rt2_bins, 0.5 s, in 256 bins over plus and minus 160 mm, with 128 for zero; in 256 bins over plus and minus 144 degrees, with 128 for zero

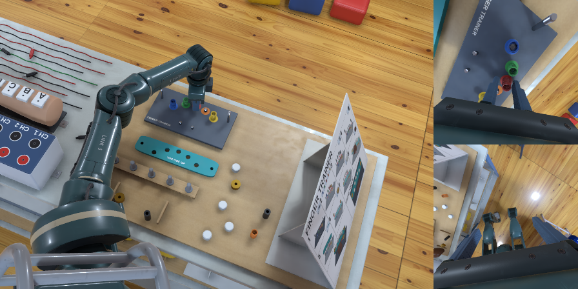R 335 -109 328, 0 0 -100, 0 -100 0, 110. L 421 661 48, 0 1 -100, 34 94 1, 29. Base. Camera 150 -115 1217, 21 45 -87, 95 -31 7

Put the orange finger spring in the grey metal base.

0 128 128 128 128 128 128 0 130 98 171 128 128 133 177 128 128 128
